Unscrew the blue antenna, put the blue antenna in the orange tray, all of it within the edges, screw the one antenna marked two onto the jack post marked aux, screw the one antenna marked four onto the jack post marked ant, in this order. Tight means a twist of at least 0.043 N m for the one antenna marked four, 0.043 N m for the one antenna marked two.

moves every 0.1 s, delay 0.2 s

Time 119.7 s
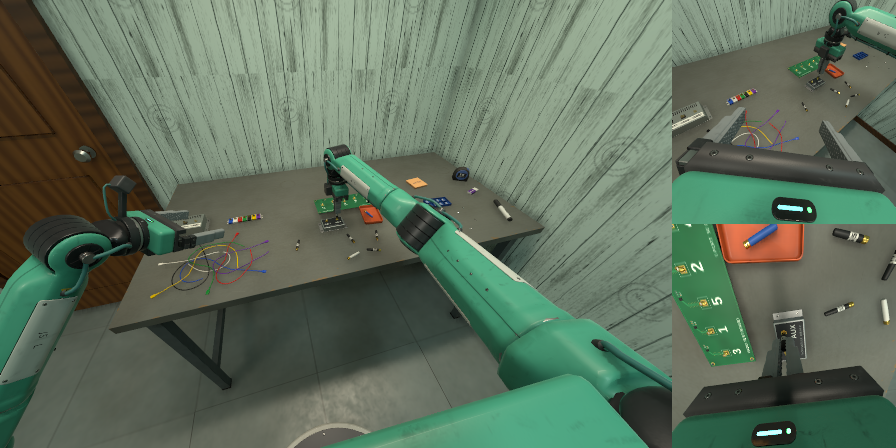C541 R500632420500600500510500401007e550585341 L420587352537550578588508453110e363619248

R502500498500553500500
R502500499499535500500
hold
hold
R502500498500500500500
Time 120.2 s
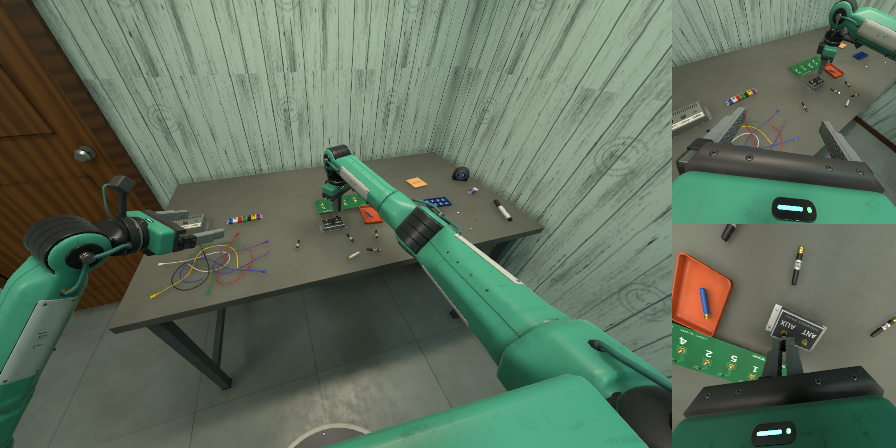C541 R500632420500600500433499425007e549586341 L420587352537550578588508453110e363619248

hold
hold
R501500498500499500508
hold
hold
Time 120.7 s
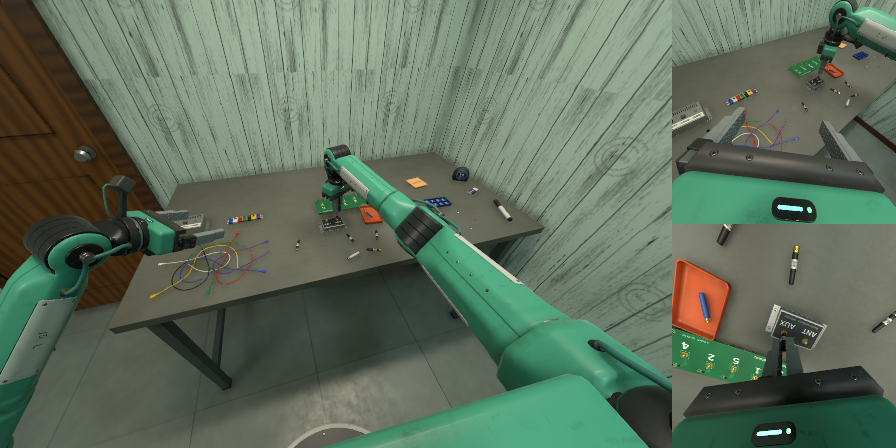C541 R500632420500600500433500426007e549586341 L420587352537550578588508453110e363619248

hold
R501498499500498500500
R501498499500479500500
R501499499500458500500
R501499499500447500500
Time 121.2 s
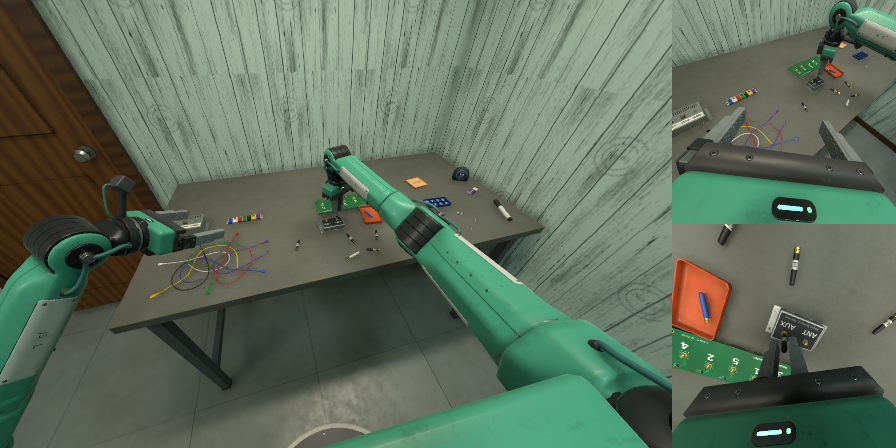C541 R500632420500600500437500422015e549585341 L420587352537550578588508453110e363619248

R501498498500445500500e497496500
R502498498500445501500
R502500498500445501500
R502499499500444500500
R501499499500444500500
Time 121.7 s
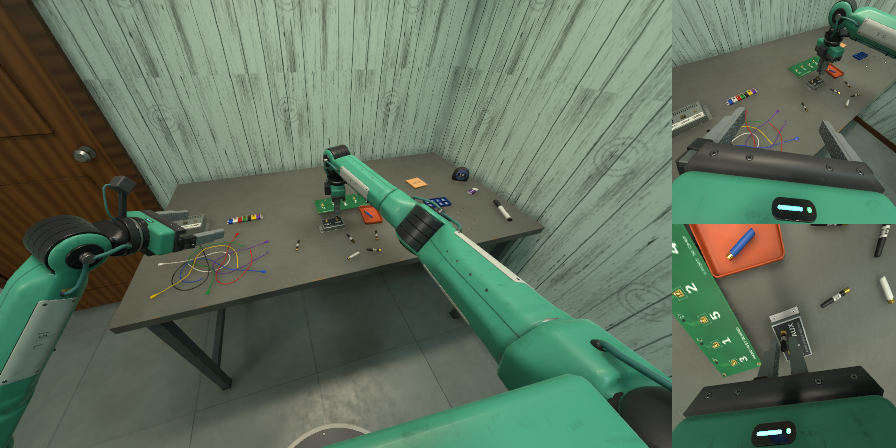C541 R501632420500600499531499405015e550584341 L420588352537550578588508453110e363620248

R500498499500445501500
R501498499501445501500
R501499499501445500500
R501499499500445500500
R501499499500445500500e495499500
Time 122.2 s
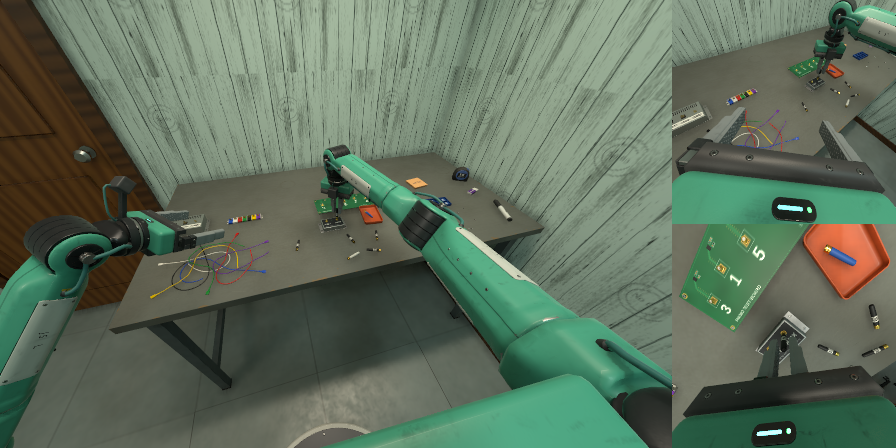C541 R501632420500600500595500469015e551582342 L420588352537550578588508453110e363620248

R501499499500444501500
R501499498500444501500
R501498499500445500500
R501499499500445500500
R501499499500445500500
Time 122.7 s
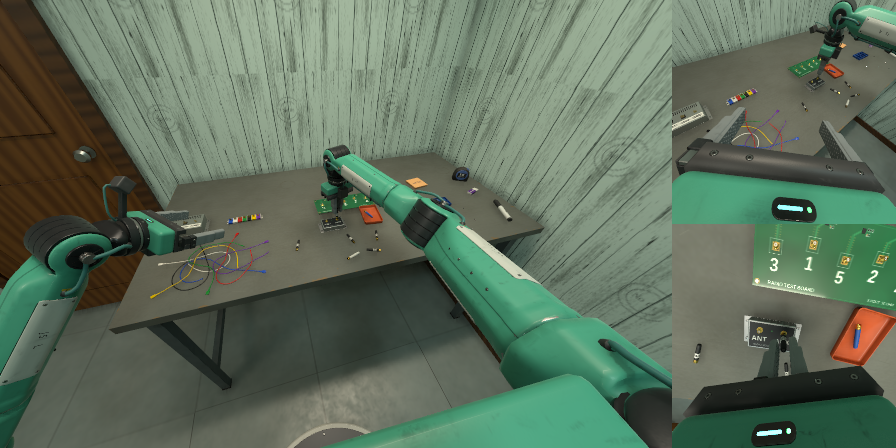C541 R500632420500600500575500567015e552581342 L420588352537550578588508453110e363620248

R501499499500445501500
R501499498500445501500
R501499498500444500500
R501499498500444500500
R501499499500445500500
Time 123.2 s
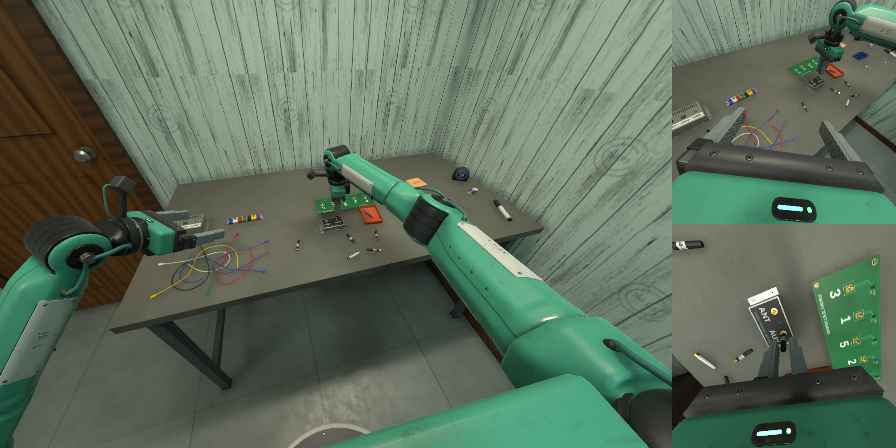C541 R501633420500600500470500596015e553578343 L420588352537550578588508453110e363620248

R501498499500445501500
R501498499500445501500
R501499499500447500500e494499499
R501499499500466500500
R500499498500487500500
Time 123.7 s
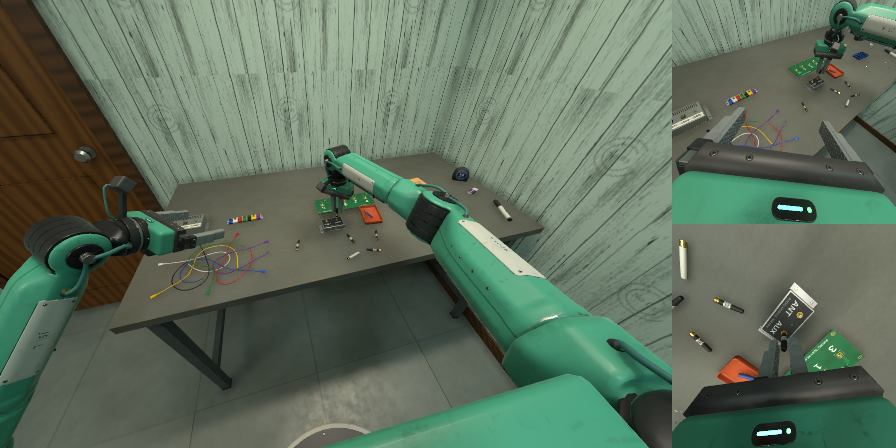C541 R500632420499600500403499523015e554576343 L420588352537550578588508453110e363620248

hold
hold
R502499499500501500485
hold
R501499498
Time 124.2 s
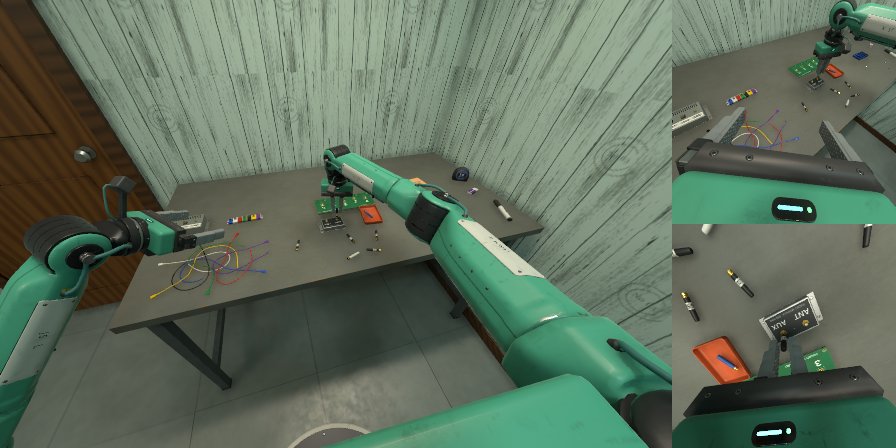C541 R500632420500600500400500502013e554577343 L420588352537550578588508453110e363620248

hold
R501499498500502500500
R501499498500520500500
R501499499500541500500
R501499499500551500500
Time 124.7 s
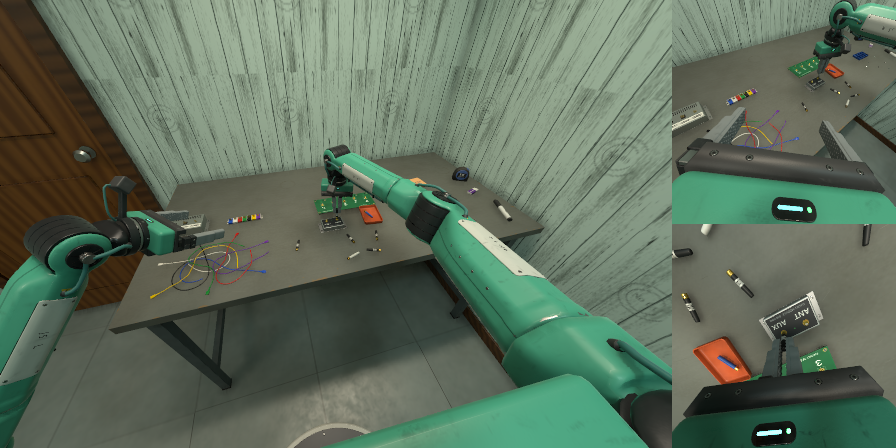C541 R500632420500600500400500508007e554577343 L420588352537550578588508453110e363620247

R501499499500553500500
R501499499500554500500
R501499499501554500500e495505499
R501499499501554500500
R501499499500554500500
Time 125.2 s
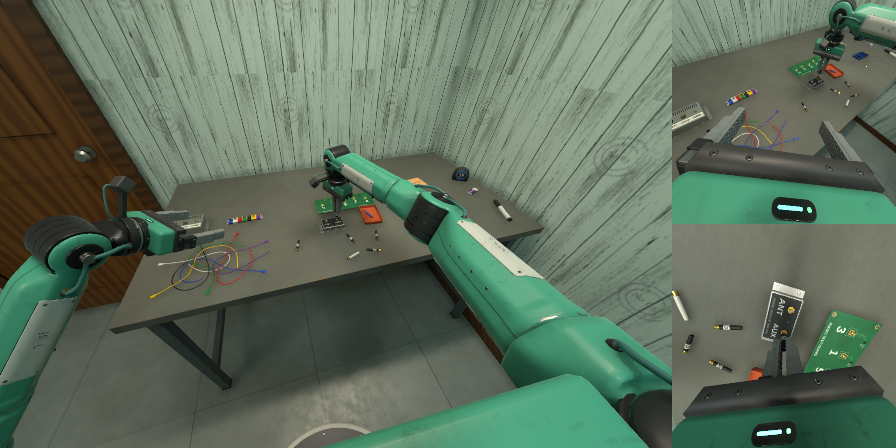C541 R500632420500600500449500586007e553578343 L420588352537550578588508453110e363620248

R501499499500554500500
R501499499501554500500
R501499499501554500500
R501499499501553500500
R501499499501553500500e494506498
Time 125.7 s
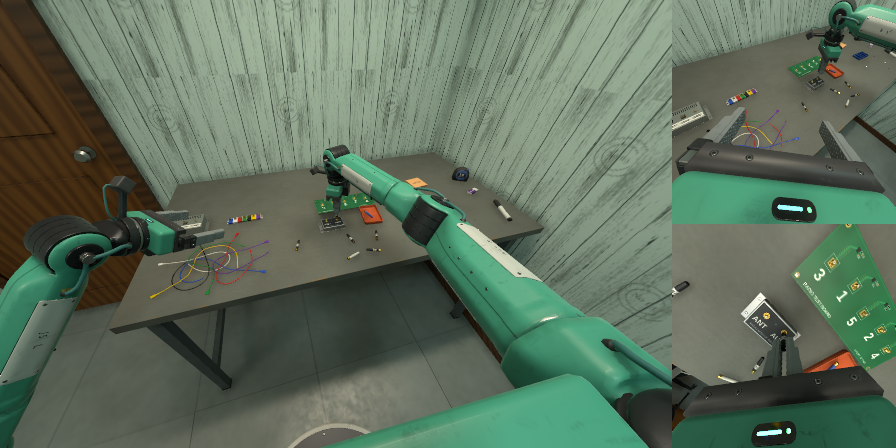C541 R500632420501600500538500593007e552579342 L420588352537550578588508453110e363620248

R501500499500554500500
R501500499500554500500
R501500499501554500500
R501500499500554500500
R501500499500554500500
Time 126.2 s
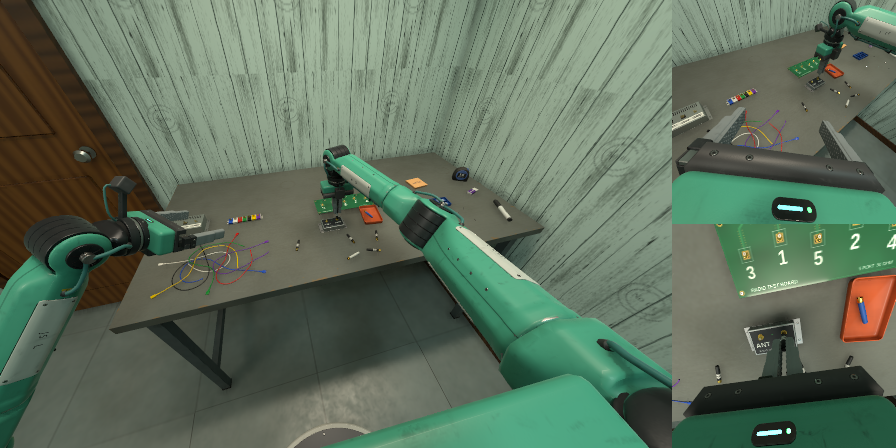C541 R500632420501600500600499507007e551582342 L420588352537550578588508453110e363620248

R501500499500554500500
R502500499500553500500
R502500499500548500500
R502500499500542500500
R501500499500535500500
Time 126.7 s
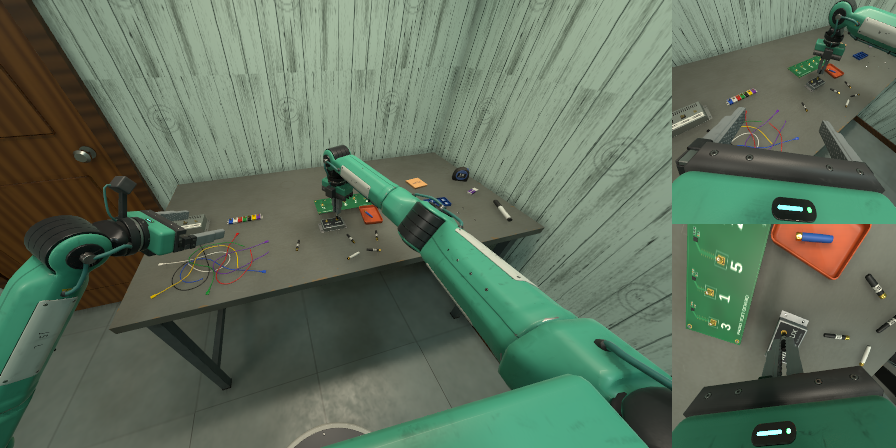C541 R500632420500600499567500426007e550583342 L420588352537550578588508453110e363620248

R501500499500529500500
R501500499500523500500e492503498
R501500498500519500500
R501500498500515500500
R501500499500512500500
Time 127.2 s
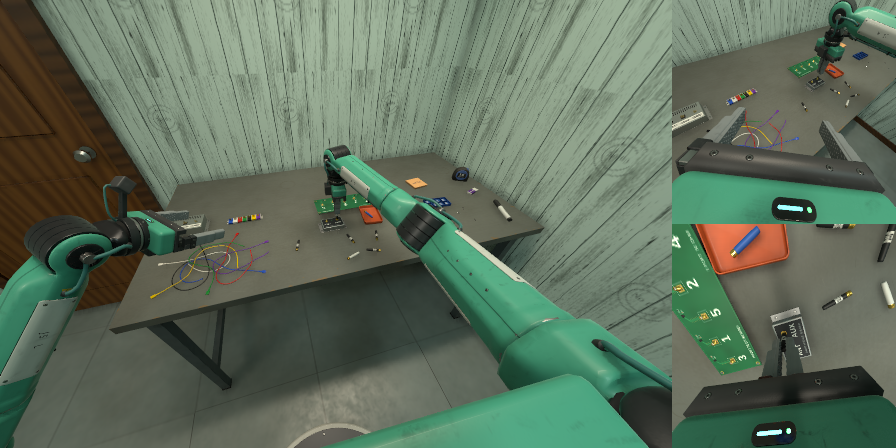C541 R500633420500600500511500401007e549584341 L420588352537550578588508453110e363620248

hold
R501500499500502500500
hold
hold
R501500498500499500510
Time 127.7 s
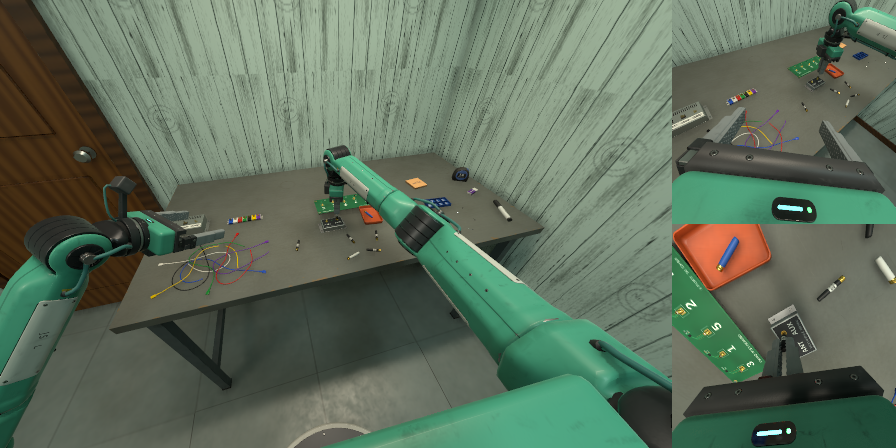C541 R500633421500600500493500400007e549585341 L420588352537550578588508453110e363620248

hold
hold
R502498499500500500500
R502498499500495500500 L503496500
R501498499500483500500 L506490504499499501500
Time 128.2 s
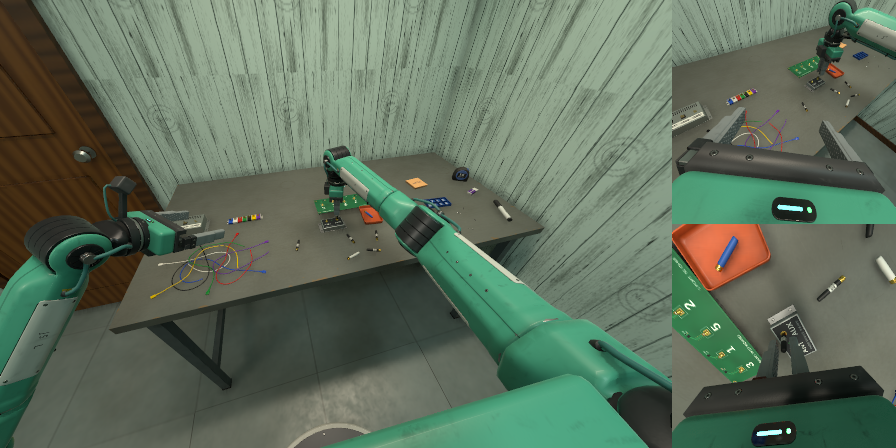C541 R500633420500600500493500400017e549585341 L420588352537550578588508453110e363620247

R501499499500474500500 L511491509495498502492
R501499499500471500500 L517499515490495504500
R502494498500477501500 L522509519486493506488
R503484498500488501500 L524515521484493506500
R504475497500495499500 L525519521484493506492
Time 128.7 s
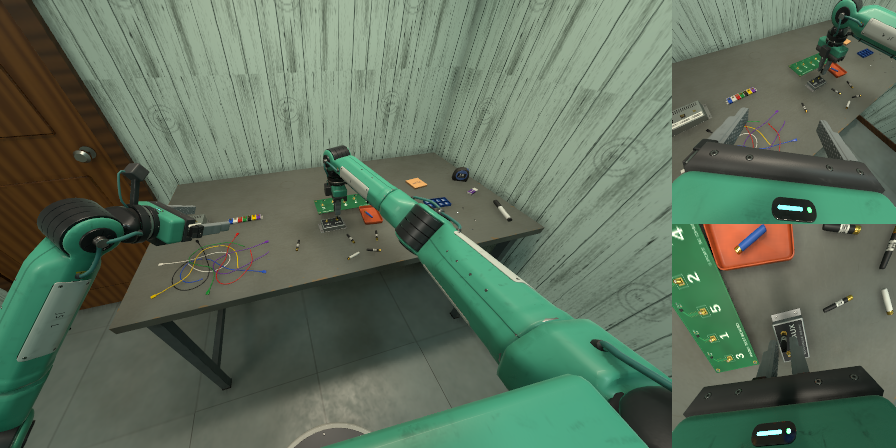C541 R500633420501600499526499404017e549584341 L424586356532557576590507456102e365616259

R505471494501493498500 L525523521484493506500
R507473492502489497500 L524525521484493505492
R509480492503486496500 L525527521484493504500
R507487493503484495500 L526528521484493504492e524484532
R508491493503483495500 L525530521484493504500e521478531
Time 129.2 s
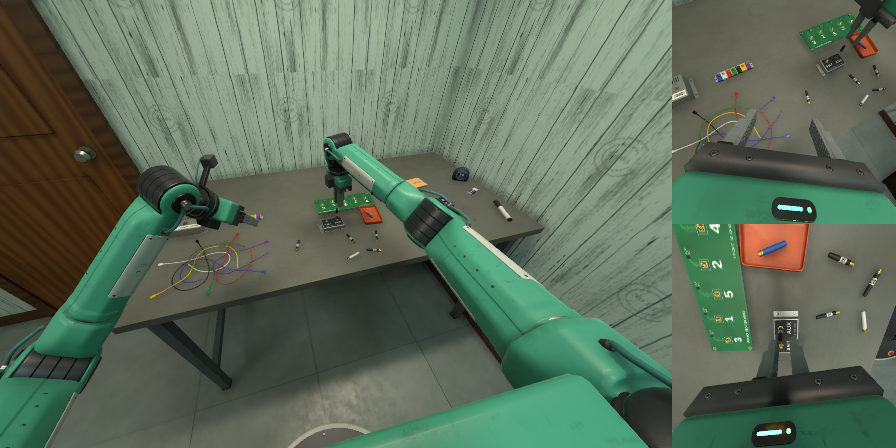C541 R503620418504600502547500412017e556580342 L438599369515582555595505468079e382610286

R507492493503483495500 L523530521484492503492e527482529
R508494493504484495500 L524531521484492503500e529482528
R507496493504483496500 L523532520484493502492e532483527
R507497493504483496500 L522533520484493502500
R506496493504484496500 L522533519484493501493
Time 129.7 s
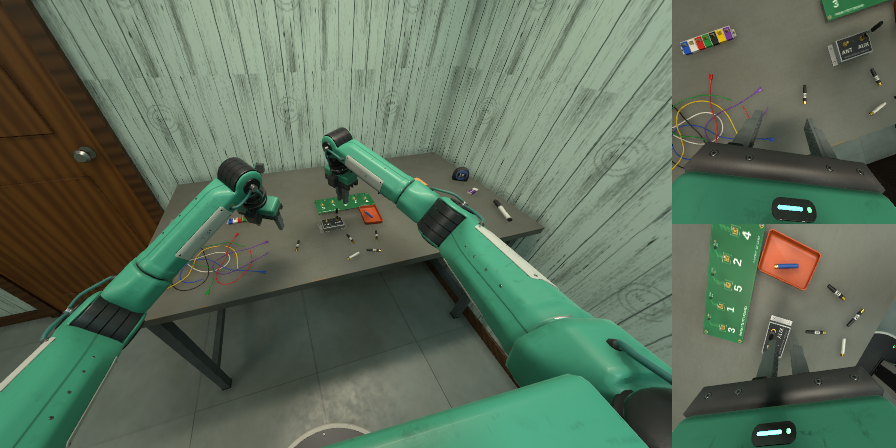C541 R506616415511599510570500429017e562581342 L450615380504595531598503479063e393601298

R507498493505484497500 L521533518484493501500
R507498493505483498500 L517532515486494500492
R507499493505483497500 L514526511488495500500
R506499493506483497500 L509520506491496500492
R505500494506484498500 L505514503495497500500
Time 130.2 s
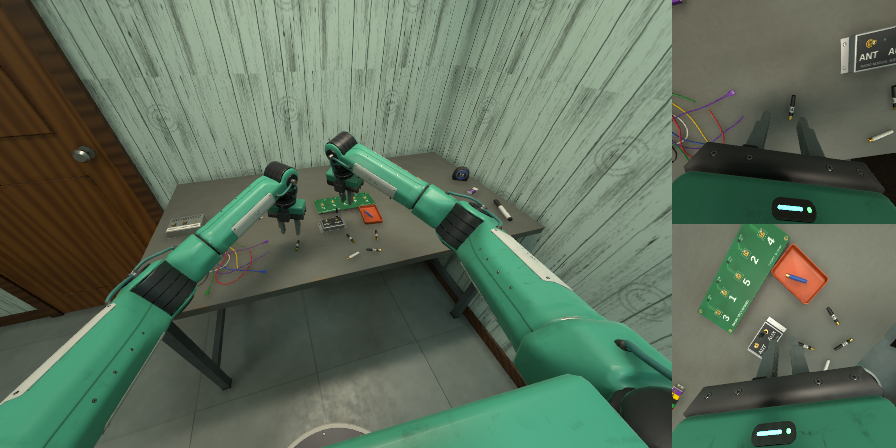C541 R510615412512597522589500454017e573583340 L461633390499600501600501492040e416595310

R505500494505484499500 L502510501
R505500494505483499500 L501506500500500499500
R505500494506483499500
R505501494506483500500 L499500498
R504501495506484500500
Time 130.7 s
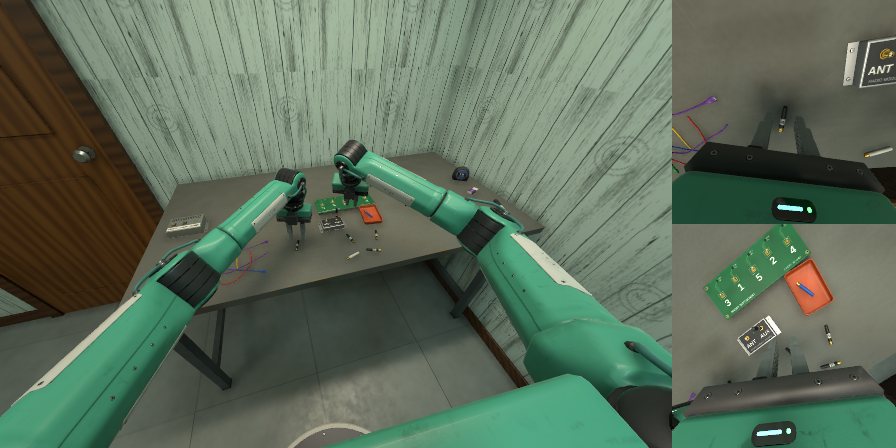C541 R513616409506593535599499485017e585584338 L464641393500600491600500496032e426592312

R504500496506484500500
R503500496506484501500
R502500497505487501500
R501500498503490501507
R500499498502493500500
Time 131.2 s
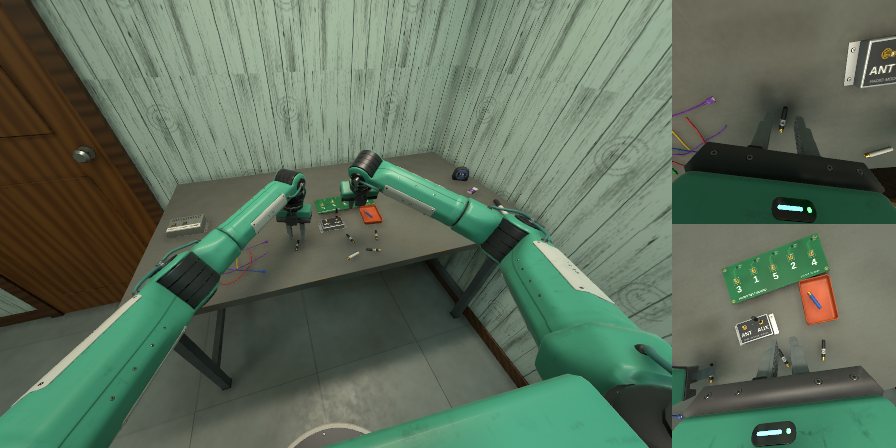C541 R515617407493589546599499516017e597586333 L464641392500600491600500496032e425592312

R499499498502496500500
R499499499501498501500
hold
R500499499500499500500
hold
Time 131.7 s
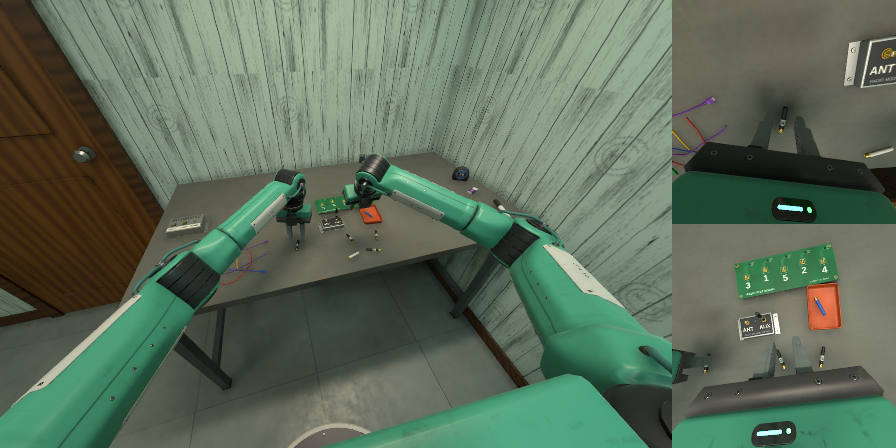C541 R516617407487586548596500527024e601587331 L464641392500600491600500496032e425593312

hold
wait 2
R498498499 L499498497
hold
hold
R499499498
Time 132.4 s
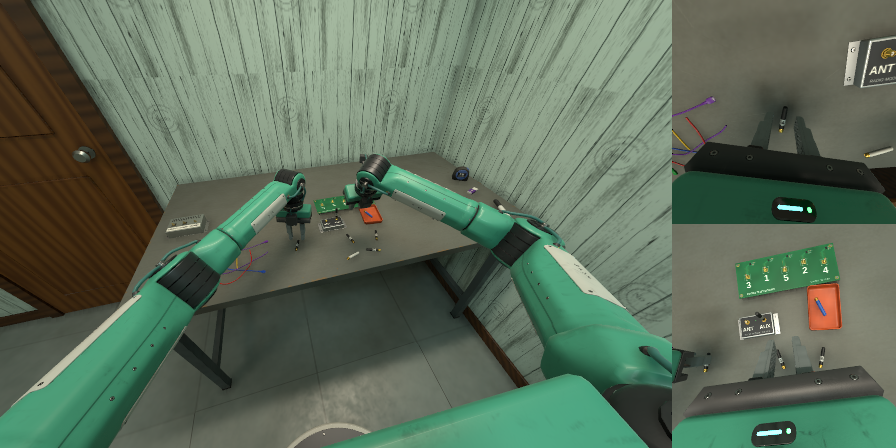C541 R516617407486587548596500528024e601587331 L464641392500600491600500496032e425593312

hold
R499499499 L499499499500500500487
L499502498
L500506498500499500500
L500510498
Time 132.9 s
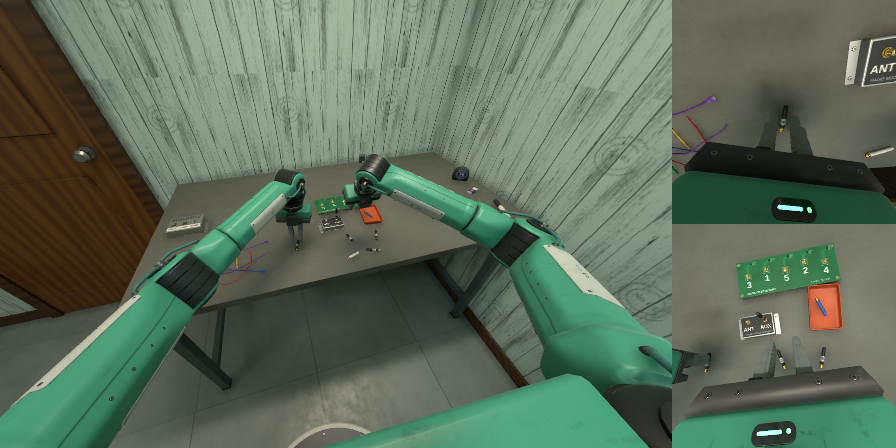C541 R515617407486587548596500528024e600587331 L463641392500600491600500496019e425593312

L500511498
L500509498
L500506498
hold
L499501499
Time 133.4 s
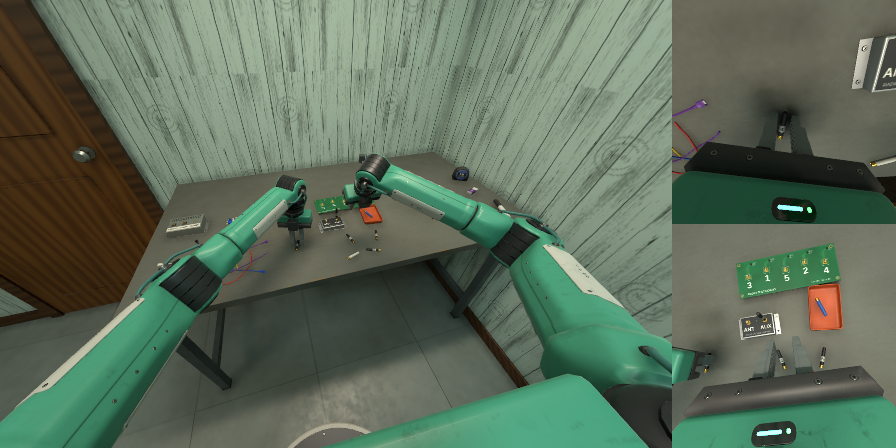C541 R515617407486587548596500528024e600587331 L464647392500600491600500497019e426595311

L499500499500500500481
hold
hold
hold
hold
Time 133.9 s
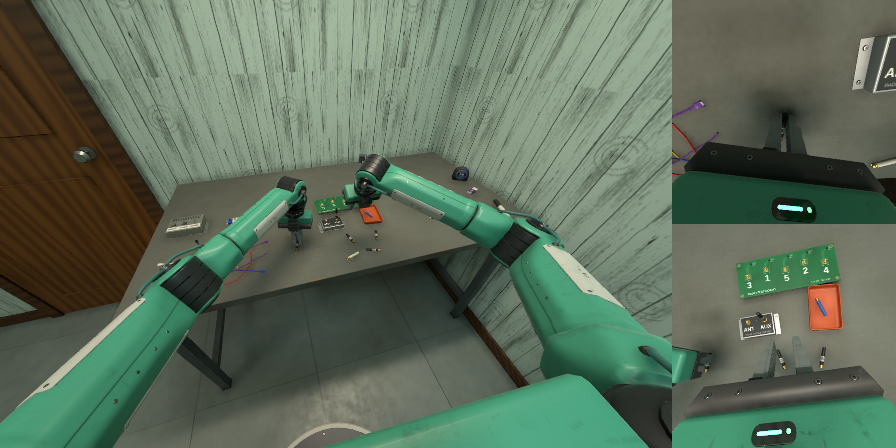C541 R515617407486587548596500528024e600587331 L464647392500600491600500497007e426595312

hold
L499491499
L500482500502500500500
L502474501507504500500
L504472503513508499500e485504496
L506474505515510498500
L507479505515511497500
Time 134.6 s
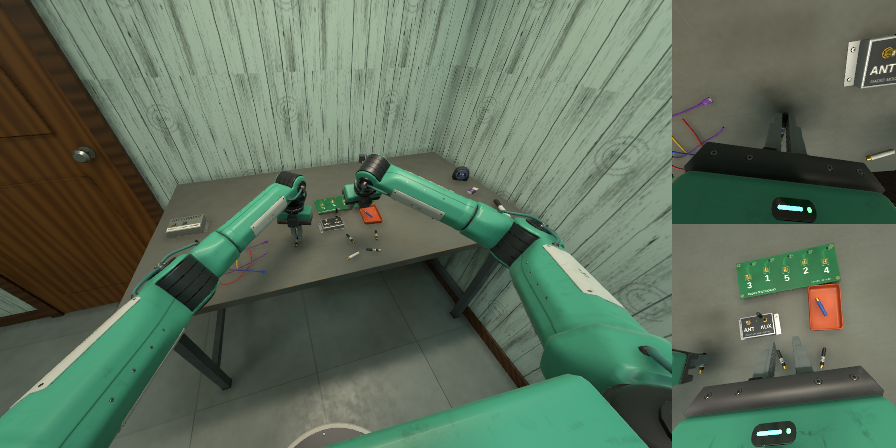C541 R515617407486587548596500528024e600587331 L464641392499600496600500494007e423594311

L507484506516511497500
L507486507516510496500
L507487507515510496500
L508488507515511495500
L509491508515511494500
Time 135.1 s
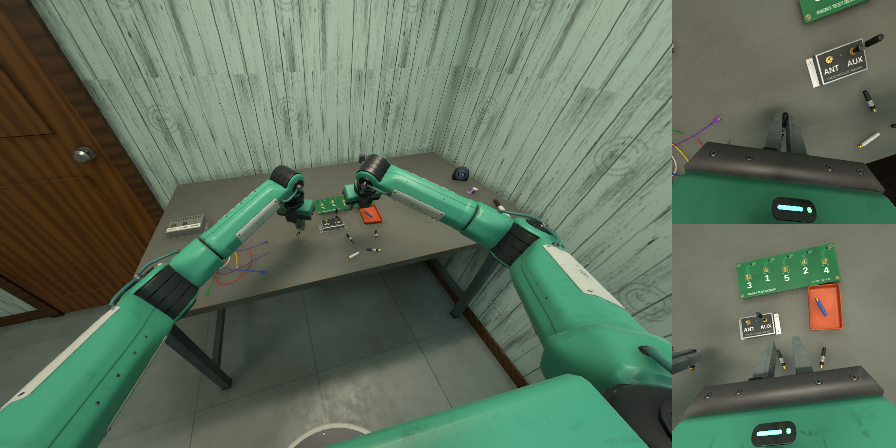C541 R515617407486587548596500528024e600587331 L468630396506597524597500475007e413598308

L508492508515510494500
L508492508515510493500
L508493508514511492500
L508494508514511492500
L508495508514510492500
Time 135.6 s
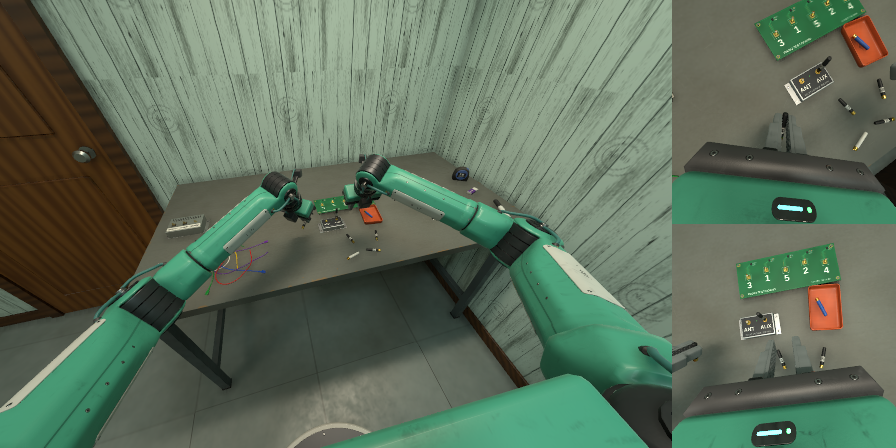C541 R515617407486587548596500528024e600587331 L473626401522585547590500457007e406603304

L509496508514510491500
L509496508513510490500
L508496508513511490500
L509498508513511490500
L509499508512510489500
